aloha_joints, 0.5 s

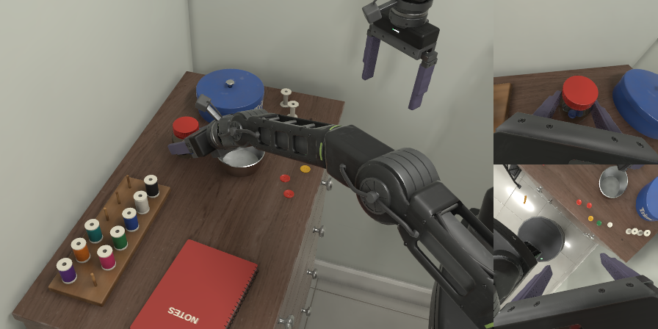R joints 57 -27 38 116 -3 78 105, 332 -320 236, 0 0 -100, 81 -58 0, 110. L joints -43 83 -26 45 -5 15 18, 750 -259 33, 70 -36 -62, -46 -89 -1, 67. Torso joints 577. Camera 343 568 833, 22 -69 -69, -95 -31 1
[-0.757, 1.451, -0.447, 0.778, -0.087, 0.258, 0.308, 0.61, 0.998, -0.463, 0.660, 2.020, -0.045, 1.366, 1.828, 1.00, 0.577]

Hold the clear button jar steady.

[-0.809, 1.206, -0.415, 1.098, -0.111, 0.176, 0.247, 0.52, 1.055, -0.335, 0.863, 1.964, -0.092, 1.320, 2.007, 0.64, 0.577]
